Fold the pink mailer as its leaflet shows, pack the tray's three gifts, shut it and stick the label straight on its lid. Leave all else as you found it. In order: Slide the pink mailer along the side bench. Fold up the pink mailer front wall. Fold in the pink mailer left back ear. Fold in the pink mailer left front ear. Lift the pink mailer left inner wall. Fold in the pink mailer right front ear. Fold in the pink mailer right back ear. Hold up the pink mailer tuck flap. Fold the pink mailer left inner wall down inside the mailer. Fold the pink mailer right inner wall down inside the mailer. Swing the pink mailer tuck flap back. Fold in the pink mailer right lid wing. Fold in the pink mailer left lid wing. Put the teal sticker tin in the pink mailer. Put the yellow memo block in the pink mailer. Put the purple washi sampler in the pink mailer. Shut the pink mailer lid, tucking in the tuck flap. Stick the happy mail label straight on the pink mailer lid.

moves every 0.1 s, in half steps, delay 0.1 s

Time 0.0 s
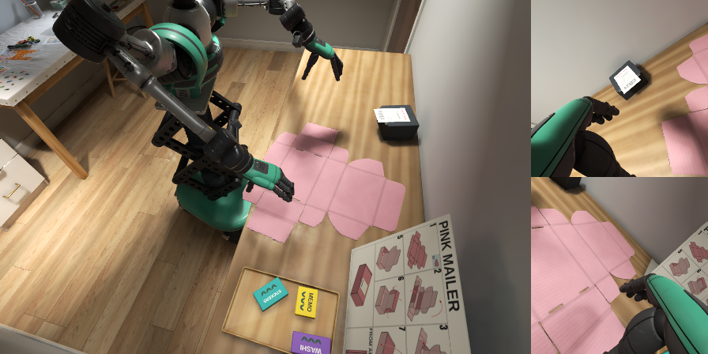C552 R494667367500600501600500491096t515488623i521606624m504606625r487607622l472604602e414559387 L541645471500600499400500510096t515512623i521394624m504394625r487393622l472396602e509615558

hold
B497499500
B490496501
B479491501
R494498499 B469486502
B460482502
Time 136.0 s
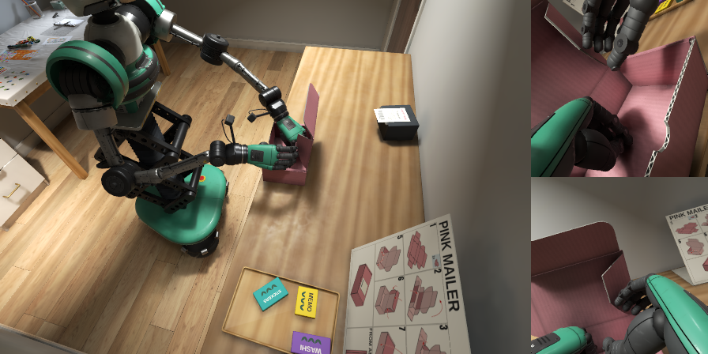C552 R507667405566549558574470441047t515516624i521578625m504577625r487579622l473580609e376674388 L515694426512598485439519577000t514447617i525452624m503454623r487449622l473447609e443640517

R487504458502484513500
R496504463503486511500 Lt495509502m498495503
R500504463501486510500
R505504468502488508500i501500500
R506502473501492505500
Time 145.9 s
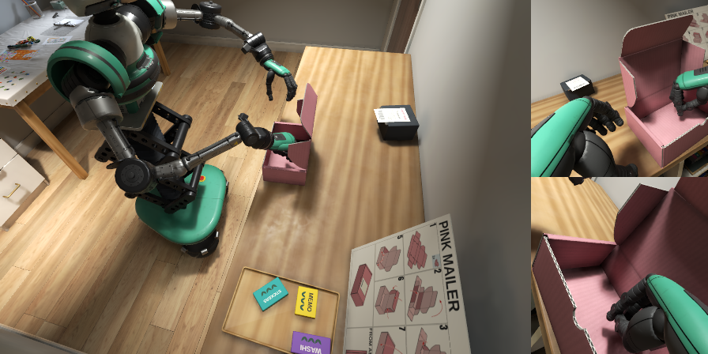C552 R508685418515599507590483539000t515549616i525551626m504547624r487551622l472553609e402650370 L504664472499587450410521539057t515489624i521417625m504417626r488417621l473415609e433631575

R439426481492512507500t495485503i500510502m499511502r500508500 L485496530532520488500
R430442465487518511500t497489503i499508502m500508501r500507500l500506500 L487496534532518488500
R431462447488524514500t501487503i498509501m501511500r501509500l499509500 L494496547528516488500
R441472434490530513500t502487503i497511500m501513500r501509500l500510500 L503498564522512490500
R456482424494534510500t502489503i499509500r500510500l500509500 L515500587514506492500
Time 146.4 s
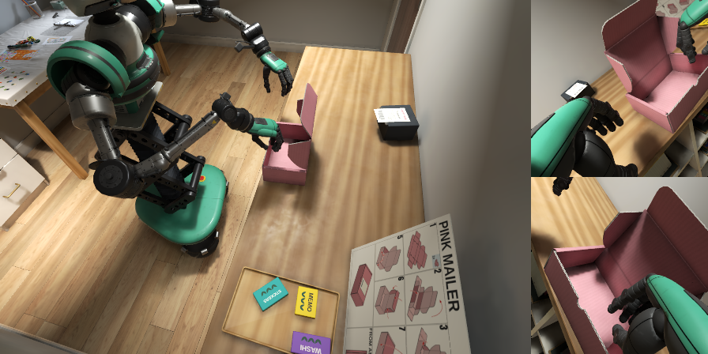C552 R492668413510599498595491529013t511533620i526563628m503559626r487560622l472562609e396642361 L501664482503597475420518558057t515489624i521417625m504417626r488417621l473415609e432625578

R465486420497536510500i499509500l500507500 L523502601510502494500
R469490418498538508500t502498502i498502499l500504500 L530502609508500493500e461482540
R470492420498536508500i498500498 L530502609508500493500e463480536
R475494435499530506500t501501501i498498498 L528500608508500493500
R483494453500522504500i499499499 L525502604507500495500
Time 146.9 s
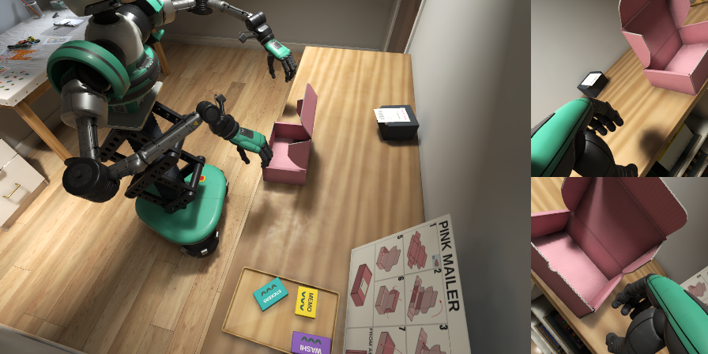C552 R483665393501600493600499499034t513522623i523571627m504570626r487570622l472572609e386632353 L507664507510598485423517562057t515489624i521417625m504417626r488417621l473415609e424621588

R492496474498512503500t501501500 L522500586505500496500
Rt501501501i499499499 L517500563504500498500
L509502533
R500500500500500500500 L505500512503500499500
hold
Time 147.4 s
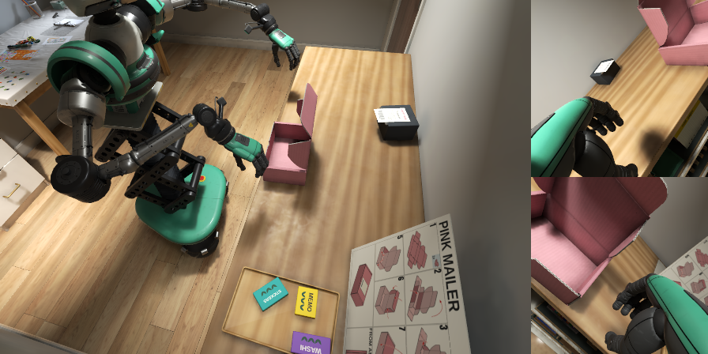C552 R480664387498600493599501489032t514523624i521570626m504570626r487570622l473572609e383629352 L512664526513599489424517563057t515489624i521417625m504417626r488417621l473415609e418620592

hold
hold
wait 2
R497498501 L497498501
L495498501
R497498501
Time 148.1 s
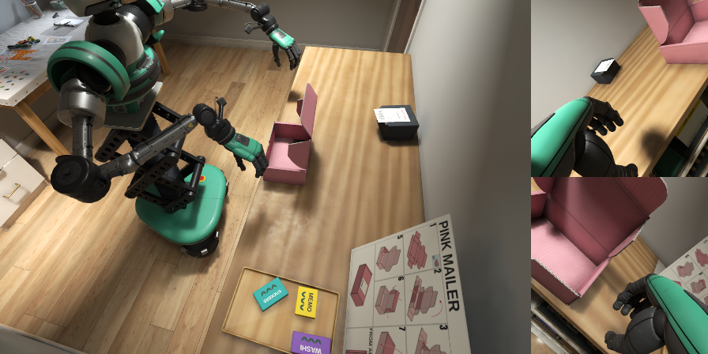C552 R480664387498600493599501489031t514524625i521570625m504570626r487570622l473572609e383629352 L513664526513599489424517563057t515489624i521417625m504417626r488417621l473415609e418619592

hold
hold
hold
B500498500
B500491502
B501479504
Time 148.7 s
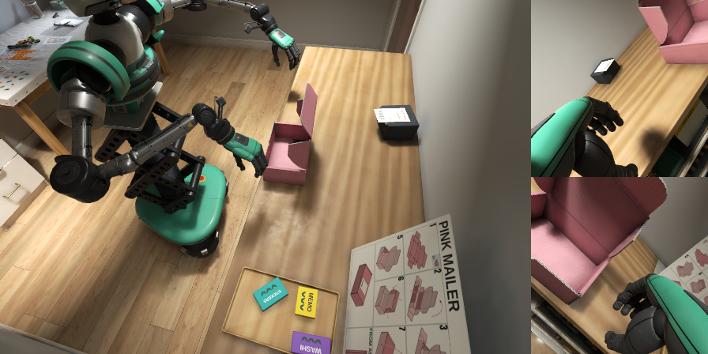C552 R480664387498600493599501489031t514524625i521570625m504570626r487570622l473572609e383629352 L512664526513599489424517563057t515489624i521417625m504417626r488417621l473415609e417619593

L500498496 B502466507
B504455509
B504446510
B504440511
B504438512
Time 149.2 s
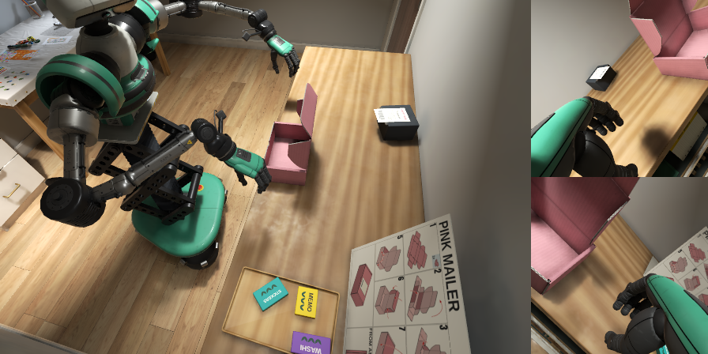C552 R482664370498600492600501491031t514524625i521570625m504570626r487570622l473572609e386629335 L511664510513599490422517561057t515489624i521417625m504417626r488417621l473415609e415619577

B505438513
B505441512
B504447510
B503456509
B502466507
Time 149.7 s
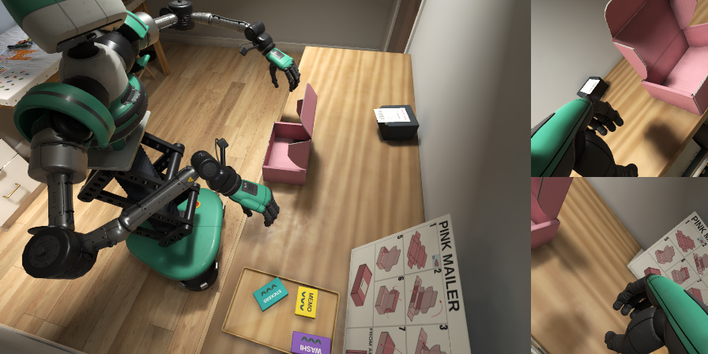C552 R487664345498600493600501495031t514524625i521570625m504570626r487570622l473572609e392629306 L510664486514599491420517557057t515489624i521417625m504417626r488417621l473415609e411619549

B501478505
hold
hold
hold
hold
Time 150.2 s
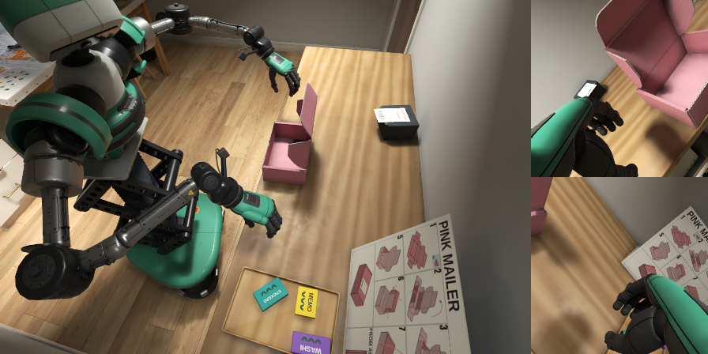C552 R488664340498600492600501496031t514524625i521570625m504570626r487570622l473572609e394629297 L509664481514599490419517556057t515489624i521417625m504417626r488417621l473415609e410619540

hold
hold
hold
hold
hold
